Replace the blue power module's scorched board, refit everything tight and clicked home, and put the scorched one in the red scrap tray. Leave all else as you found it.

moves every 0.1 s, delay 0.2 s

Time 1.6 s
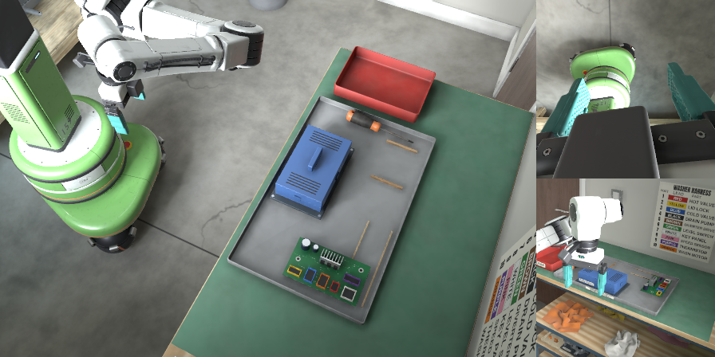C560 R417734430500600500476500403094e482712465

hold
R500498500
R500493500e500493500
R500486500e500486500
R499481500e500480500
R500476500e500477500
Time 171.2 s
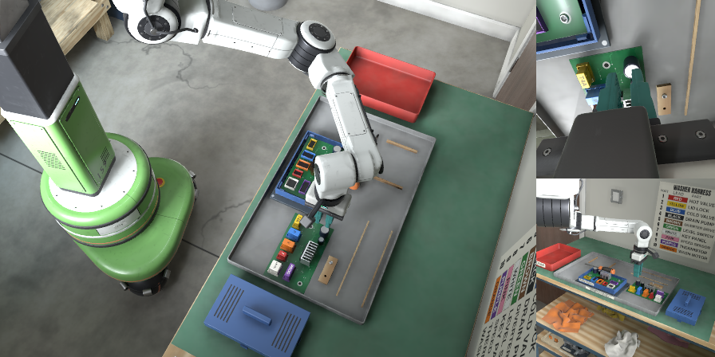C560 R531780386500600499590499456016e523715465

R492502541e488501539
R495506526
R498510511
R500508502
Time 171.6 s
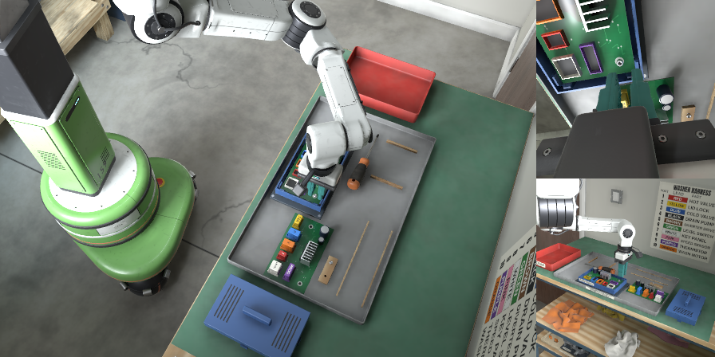C560 R528781404500600499590500456016e518716485

hold
hold
hold
R499504500
R499509501
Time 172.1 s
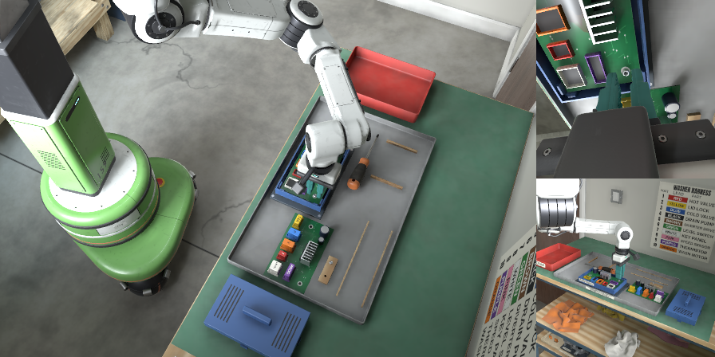C560 R528783405500600500590500456016e517717487

R499512501
R500513500
hold
R500503500
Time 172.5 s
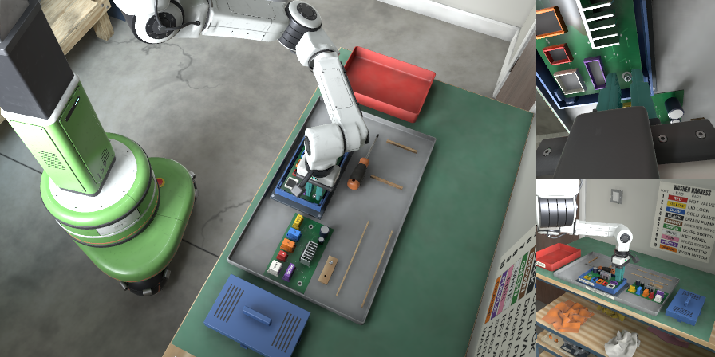C560 R527787405500600500590500456016e516719487

hold
R500500500500500500484
hold
hold
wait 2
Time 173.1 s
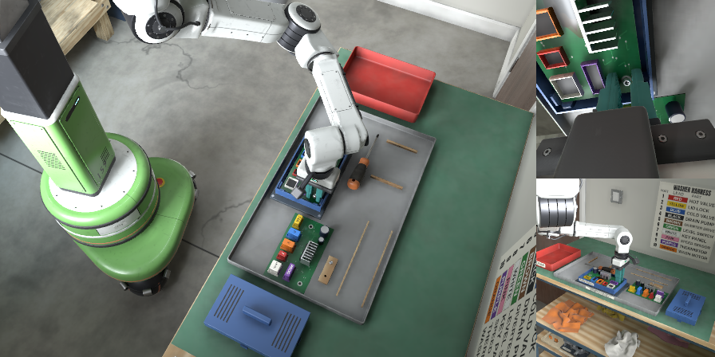C560 R528789405500600500590500456016e515720487

hold
hold
hold
R499485498
R500473494e509485495
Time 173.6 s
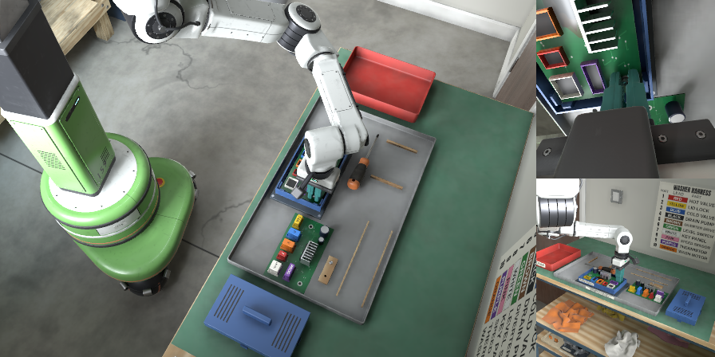C560 R528789405500600500590500456008e515720487

R501476480
R503488466
R504495453
R504498445e512497446
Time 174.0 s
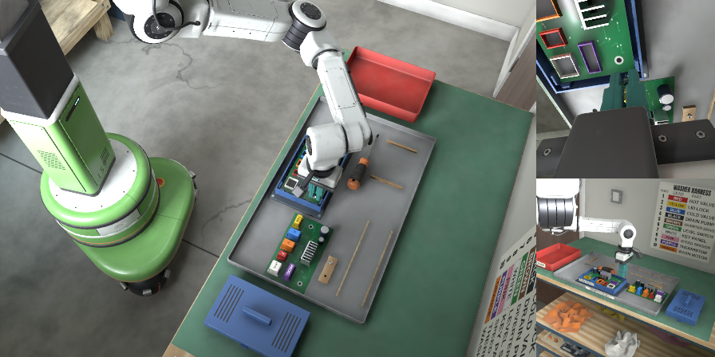C560 R528781400500600500590500455008e518716484

R504500441e509495442
R505500441e505495441
R505499441e500496441
R504500443e497495443
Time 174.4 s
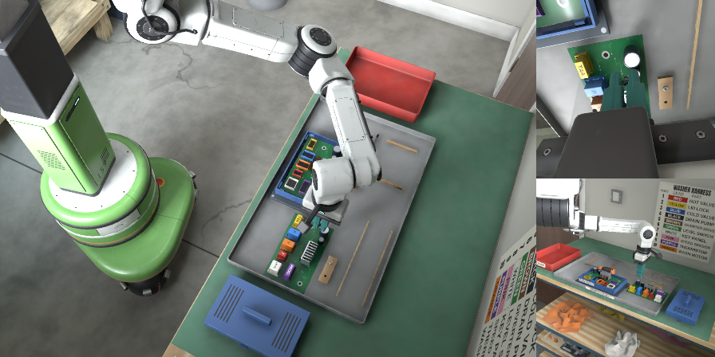C560 R530780377499600501590501456008e523715462

R503503454
R503508469
R502518483
R501526492
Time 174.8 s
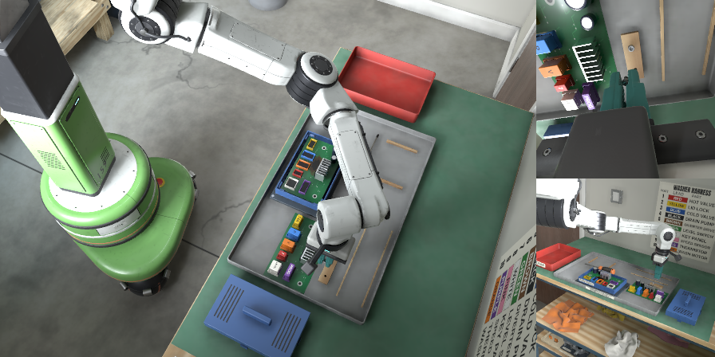C560 R531781356499600500590501456008e522713438

R501520498
hold
R500500500
hold
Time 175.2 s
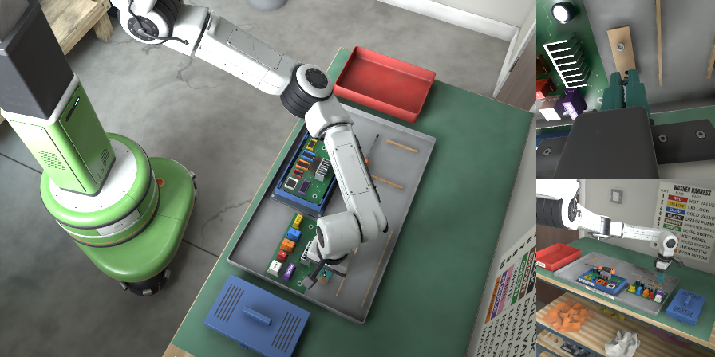C560 R532789352500600500590500456008e519717433

hold
R500500500
R500502500
R500506500
R500509500
R500507501
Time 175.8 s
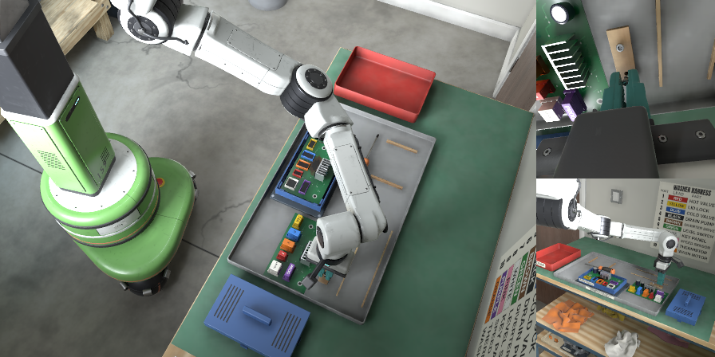C560 R532790352500600500590500456008e519717433

hold
hold
hold
R499502500
R499503500500500500514
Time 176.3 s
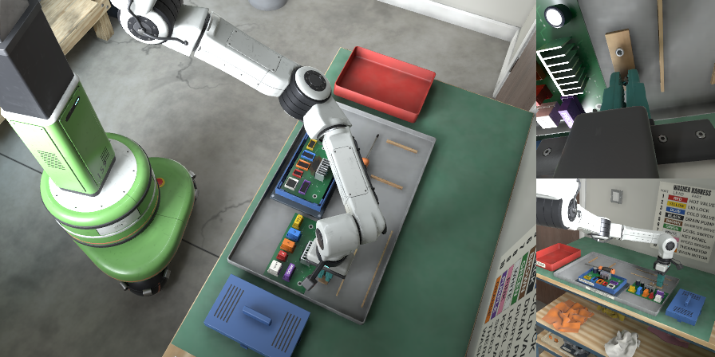C560 R532792352500600500590500456008e518718433

R499502500500500500508
hold
hold
R500497500
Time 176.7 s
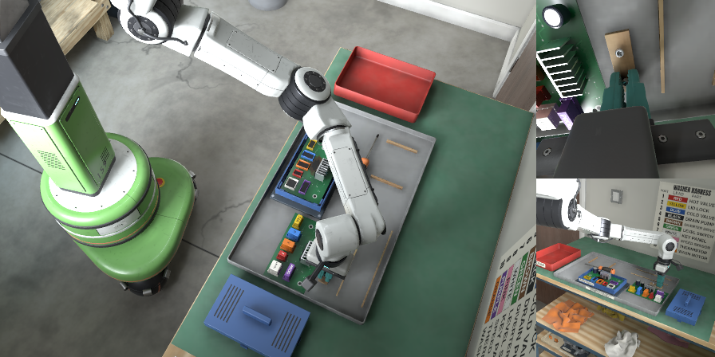C560 R532793352500600500590500456009e518719433

R501481500e506488501
R501465501e510480504
R500463504
R499472509500500500520
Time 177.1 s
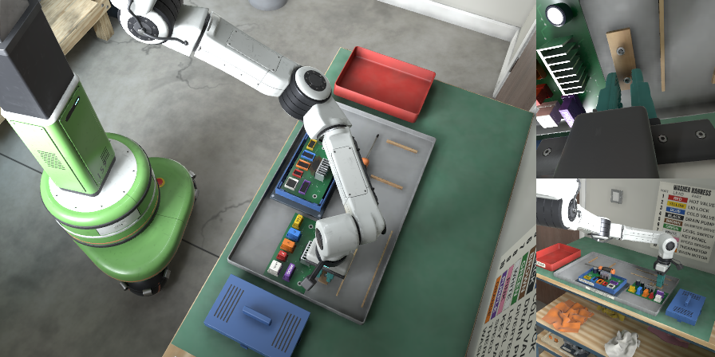C560 R532790352500600500590500456016e519717433

R501482525
R502489542
R502495552e506502551
R501498555e503501553
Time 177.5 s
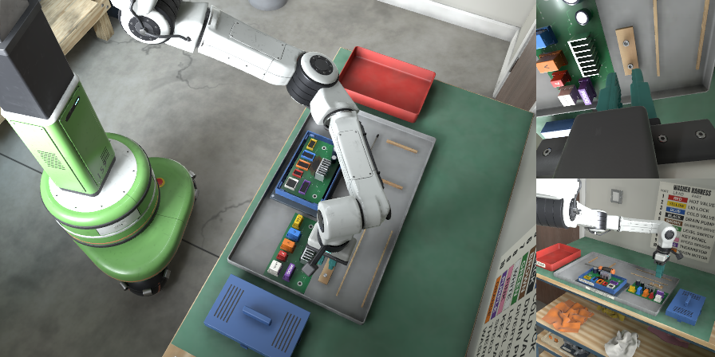C560 R532778357500600499590499455016e522712440

R501499556e499502554
R501498557e495502554
R501498556e492501553
R501498556e489499552
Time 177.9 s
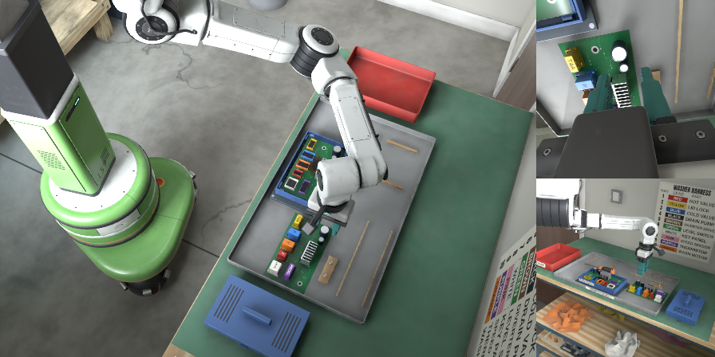C560 R533776380501600499590499456036e524713462

R502498556e486498551
R502499556e483497550
R501500554e481497547
R501501548
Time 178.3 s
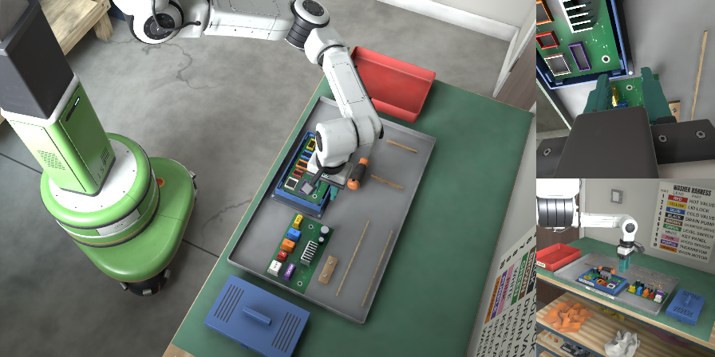C560 R533775403501600499590499456036e519713485

R501506531
R500511514
R500509503
hold
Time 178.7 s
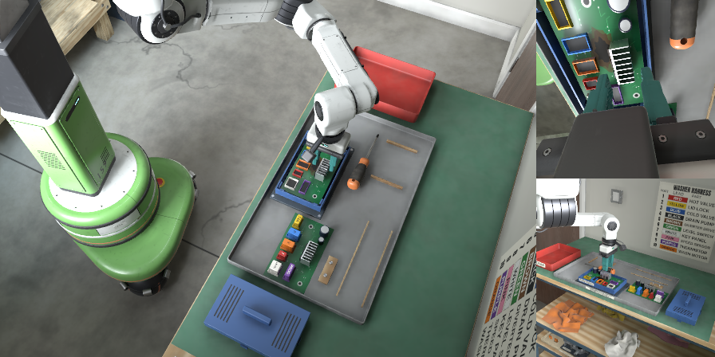C560 R534776423500600499590499456036e511713502

hold
hold
R500503500
R500508500
R499513500
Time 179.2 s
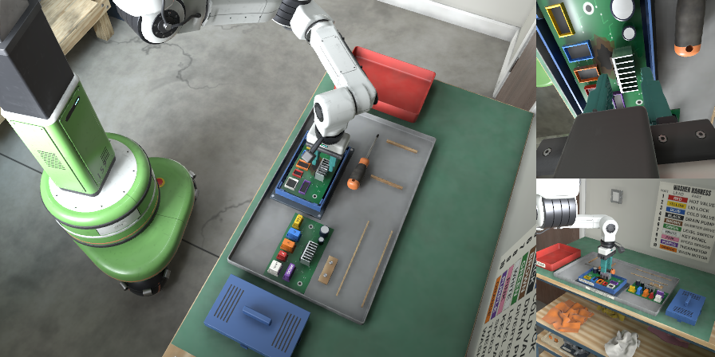C560 R534779423500600500590500456036e510714503

R499513500
R500509500
hold
hold
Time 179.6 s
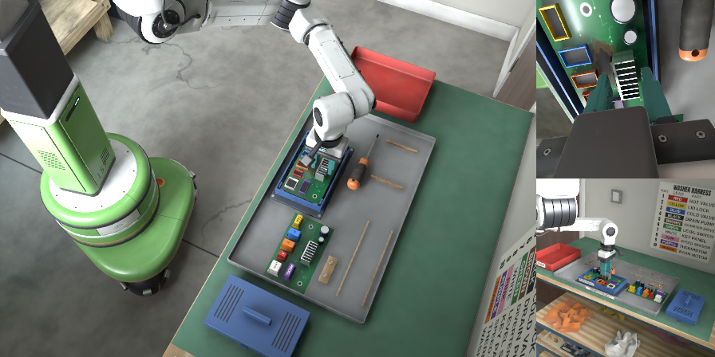C560 R534783423500600500590500456036e509716502

R500499500500500500464
hold
hold
hold
hold
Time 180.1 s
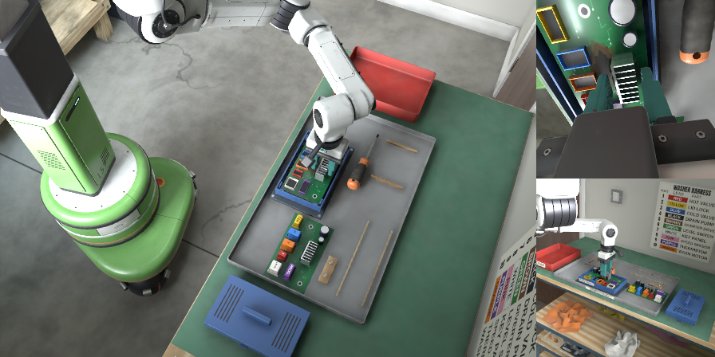C560 R534784423500600500590500456033e509717502

hold
hold
hold
R501485502e504489502
R503471505500502500500
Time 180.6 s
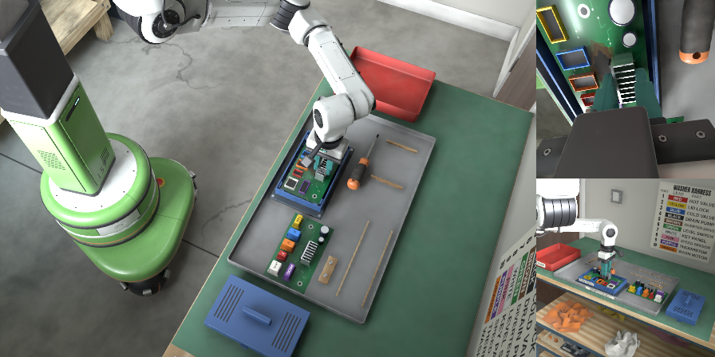C560 R534784423500600500590500456024e509717502

R511473516501510500500
R518485527501518500500
R524494537500524501500
R528497542500526500500e489483524
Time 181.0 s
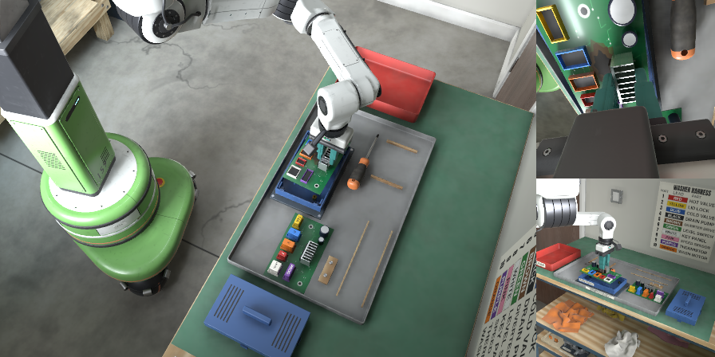C560 R537775428500600500585500447024e510711505

R530498544500527500500e490483521
R530498544500527500500e490484519
R530498545500527500500
R530498544500527500500
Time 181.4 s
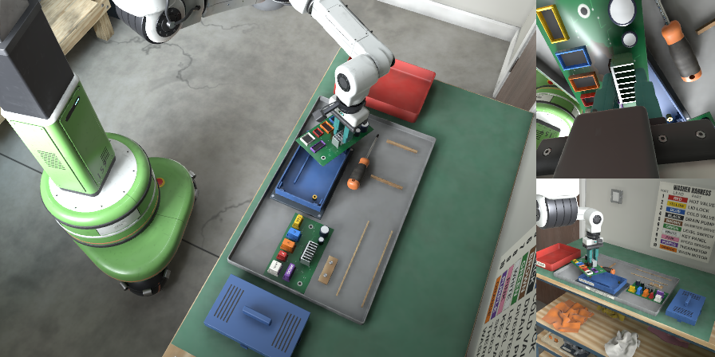C560 R549774445500600500559500419024e506704514

R529498544501527500500
R529498544501528499500e496492507
R530498544500528499500e498491505
R530498544500527500500e500493502
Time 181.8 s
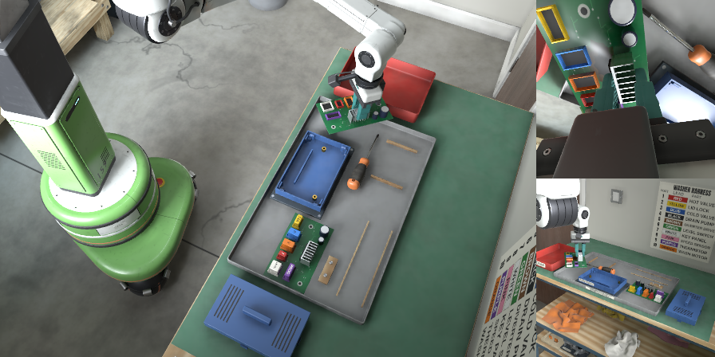C560 R561774464499600500524500403024e503700519

R530498544500527500500e501496500
R529498544500528500500e504497497
R528499542500528499500e506497495
R525501537501526499500
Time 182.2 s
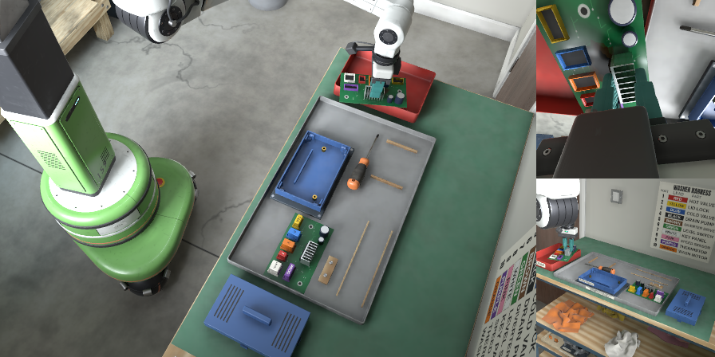C560 R574774483499600499484499401024e502698520

R517506525501516499500
R508511511
R502508502
R500502500
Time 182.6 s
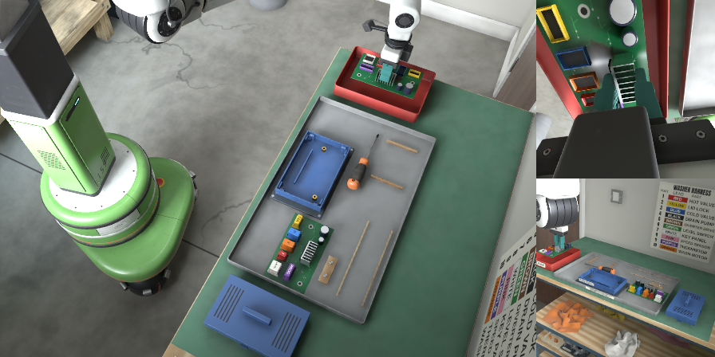C560 R583775496500600499456499410024e505698518

hold
hold
hold
R499510500500501500500
R499520500
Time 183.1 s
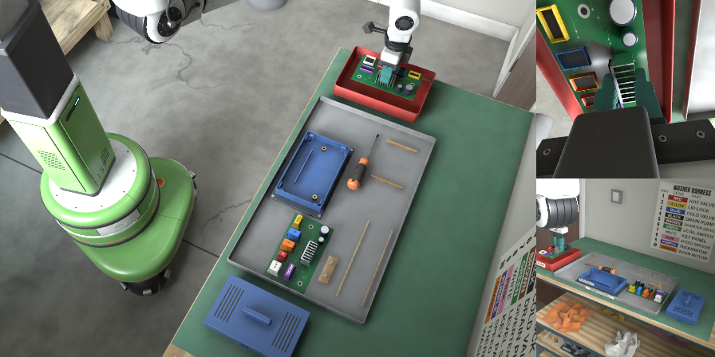C560 R583777496500600500456500410024e505699517

R499525500
R500523499
R500518500
R500511500
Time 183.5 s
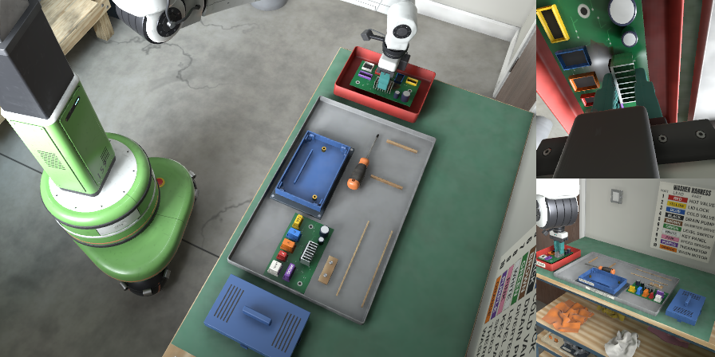C560 R583785496500600500455500411024e506703515

R500504500
R500501499
hold
hold
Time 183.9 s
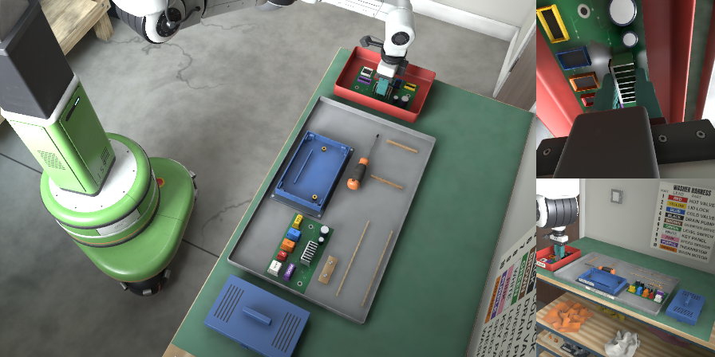C560 R583789496500600500455500411024e506707513

R499500500500500500514
R499500500500500500512
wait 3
R500500500
hold
hold
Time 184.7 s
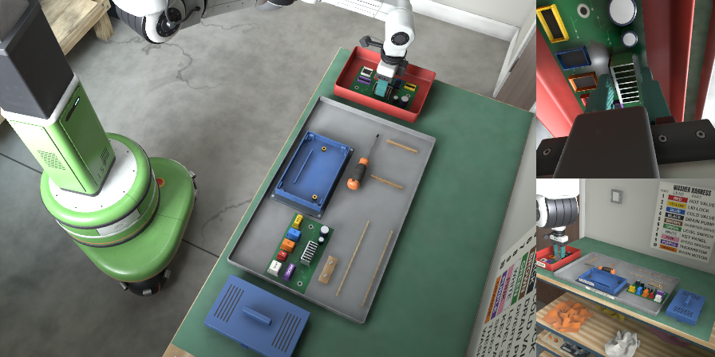C560 R583790496500600500455500411036e506707513

R499491499
R499476497e501484507
R495472490500497500500
R489481477500492500500
R483493464500487500500
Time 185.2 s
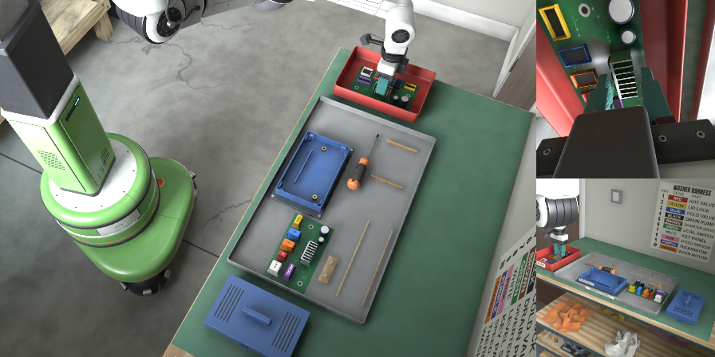C560 R583785496500600500455500411036e506704515

R479497454500483500500e500499501
R476499448500481501500e501500498
R475499446500481501500e504503494
R474500446500482500500e507503491
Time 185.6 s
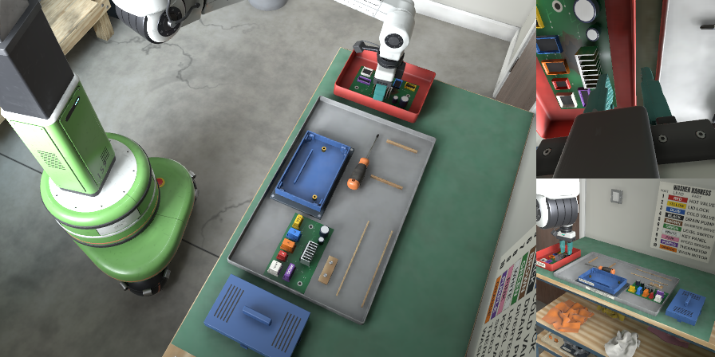C560 R576780482500600500471500404036e504701517

R475500446500482500500e508503489
R475500446499481500500e510504486
R475500446499481500500
R475499447500481500500
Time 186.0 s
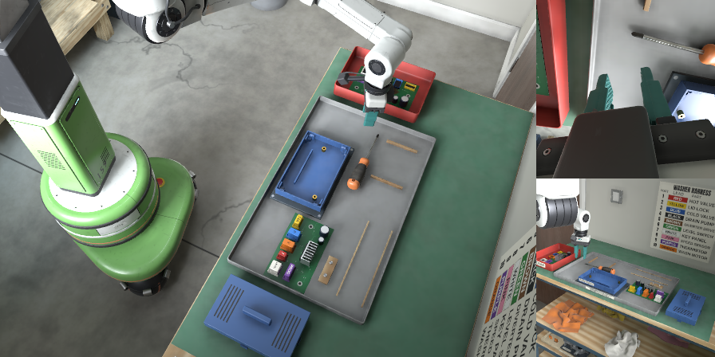C560 R566780459500600501498501400036e507702514

R475499446500481501500
R475500446500482500500e515508472
R475500446500482500500e515508469
R475500446500481500500e514508467
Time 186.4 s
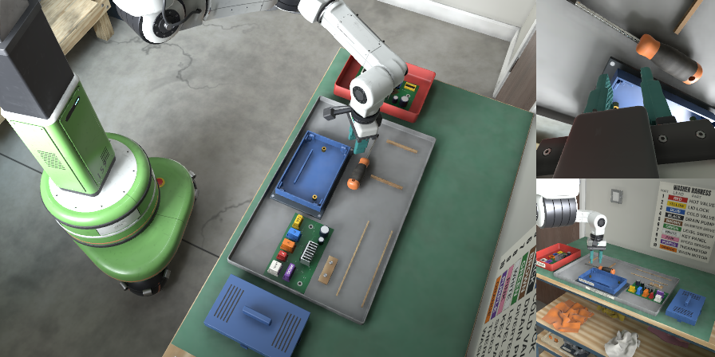C560 R555780437500600500525500403036e512706505

R475500447499481500500e513509465
R475499447499481500500e512509462
R475500446500481500500e511511458
R475500446500482500500e510509455
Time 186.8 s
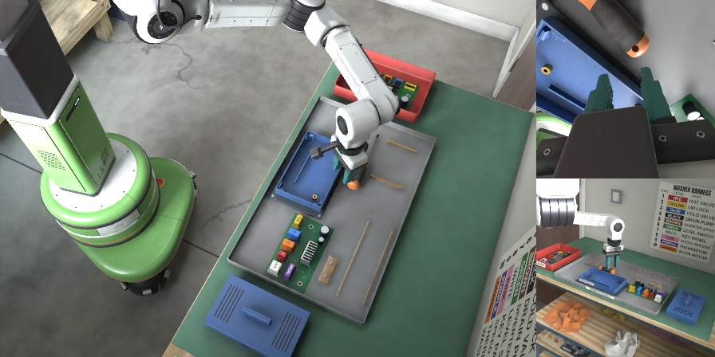C560 R545780414501600500550500414036e518709491

R475500446500482500500
R475499447500481500500
R475499446500481499500
R476501449499482499500e500506453
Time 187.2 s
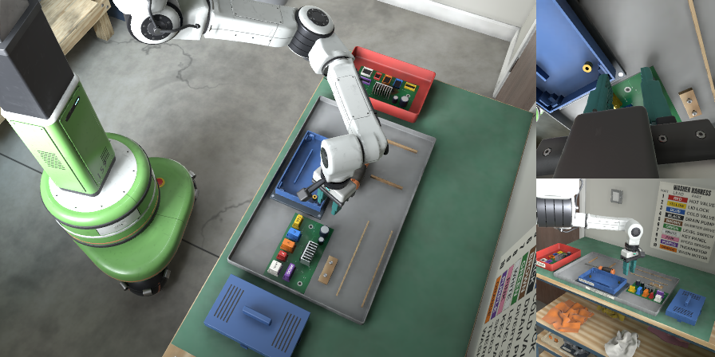C560 R534780391500600501571500430036e522713472

R478503454499484499500e498504456
R484506467500488500500e496505468
R492509483
R498509496
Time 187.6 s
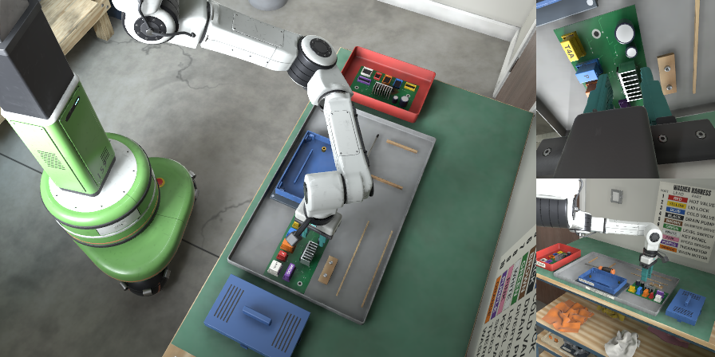C560 R525781370501600501587499451036e522716452

hold
R500501500
hold
hold
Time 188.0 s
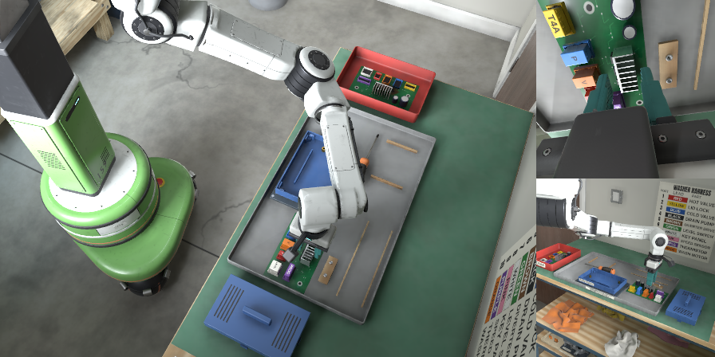C560 R522784366500600501589500455036e521718448

R500503501
R500508501
R500513501
R500513500
R500508500
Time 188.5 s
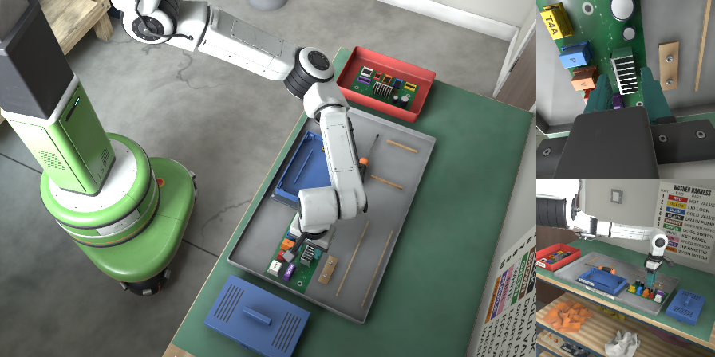C560 R522786366501600501589500455036e521719448

R500503500
hold
R500500500500500500464
hold
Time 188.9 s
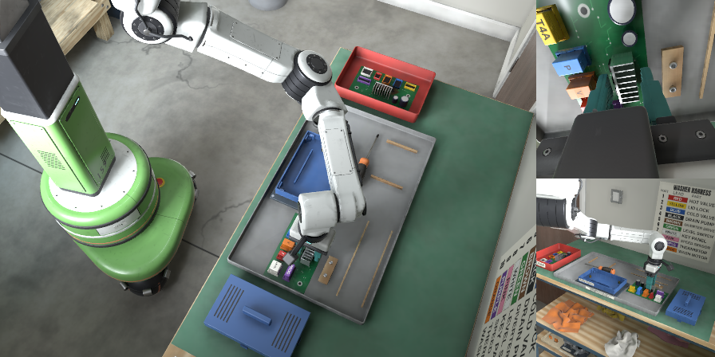C560 R522790366500600501589500455036e520721448

hold
hold
hold
hold
